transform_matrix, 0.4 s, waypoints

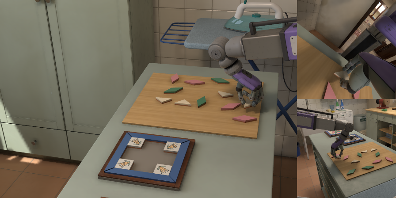R 499 -126 45, 0 -1 -100, -100 -6 0, 21, tips 14 28 122, 24 64 123, 6 65 123, -8 30 72, -17 30 63. Base. Camera 286 1260 814, 35 -80 -48, -92 -38 -4
matrix: 0.057 -0.998 0.005 0.499 -0.998 -0.057 -0.005 -0.126 0.005 -0.004 -1.000 0.045; gripper: 0.021; thumb: 0.014 0.028 0.122; index: 0.024 0.064 0.123; middle: 0.006 0.065 0.123; ring: -0.008 0.030 0.072; little: -0.017 0.030 0.063
base: 0.000 0.000 0.000

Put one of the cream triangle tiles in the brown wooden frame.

matrix: 0.323 -0.946 0.039 0.538 -0.946 -0.323 0.011 -0.050 0.002 -0.040 -0.999 0.059; gripper: 0.006; thumb: 0.016 0.040 0.119; index: 0.023 0.057 0.121; middle: 0.006 0.059 0.121; ring: -0.008 0.028 0.066; little: -0.015 0.030 0.059
